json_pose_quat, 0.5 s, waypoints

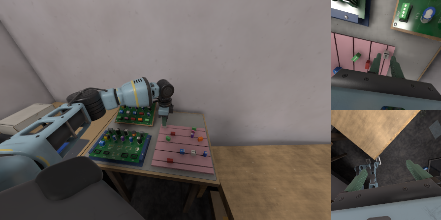R 341 -363 218, 0 0 -100, 0 -100 0, 110. L 593 299 45, 0 1 -100, 91 41 0, 27. Base. Head 32 36. Camera 196 46 472, 69 43 -59, 53 -85 0
{"right": {"position": [0.341, -0.363, 0.218], "rotation": [0.000, 1.000, 0.000, 0.000], "gripper": 0.110}, "left": {"position": [0.593, 0.299, 0.045], "rotation": [0.002, -0.543, -0.840, -0.003], "gripper": 0.027}, "base": [0.000, 0.000, 0.000], "head": [0.559, 0.630]}

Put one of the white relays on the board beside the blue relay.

{"left": {"position": [0.594, 0.297, 0.020]}, "head": [0.557, 0.630]}
